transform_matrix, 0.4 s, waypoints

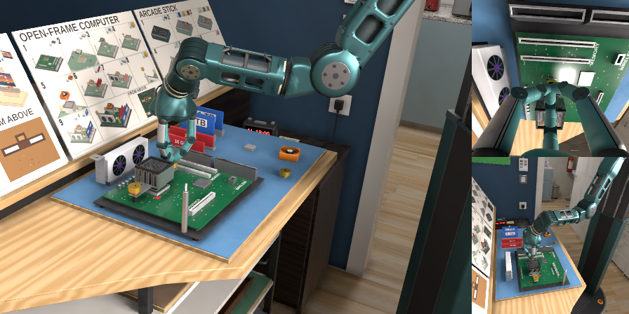R 532 -98 85, 1 0 -100, -56 83 -1, 0, tips 0 -6 151, 6 4 151, -6 4 151. Base. Camera 478 946 563, -8 -91 -41, -100 5 7
matrix: -0.831 -0.556 0.009 0.532 -0.556 0.831 -0.002 -0.098 -0.006 -0.007 -1.000 0.085; gripper: 0.000; thumb: 0.000 -0.006 0.151; index: 0.006 0.004 0.151; middle: -0.006 0.004 0.151
base: 0.000 0.000 0.000

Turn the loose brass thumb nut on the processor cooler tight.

matrix: -0.945 0.327 0.000 0.532 0.327 0.945 -0.002 -0.096 -0.001 -0.002 -1.000 0.071; thumb: 0.000 0.003 0.149; index: -0.005 -0.004 0.147; middle: 0.002 -0.001 0.147
